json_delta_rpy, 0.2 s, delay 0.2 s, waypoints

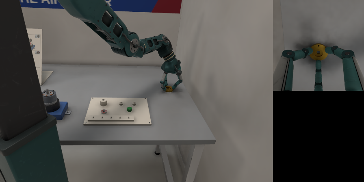R 607 -135 20, 0 0 -100, -26 96 0, 41, tips 0 -27 150, 26 15 151, -25 14 150. Base. Camera -259 -414 485, 76 42 -49, 50 -86 4

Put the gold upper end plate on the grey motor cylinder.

{"arm": {"position": {"x": -1.0, "y": 0.3, "z": 2.4}, "rotation": {"roll": 0.0, "pitch": 0.3, "yaw": 0.6}, "grip": 0.17, "thumb": {"thumb_x": 0.0, "thumb_y": 15.6, "thumb_z": -6.5}, "index": {"index_x": -22.3, "index_y": -13.3, "index_z": -10.6}, "middle": {"middle_x": 21.0, "middle_y": -12.5, "middle_z": -10.8}}, "base": {"forward": 0.3, "left": 0.0, "turn_left": 0.0}}
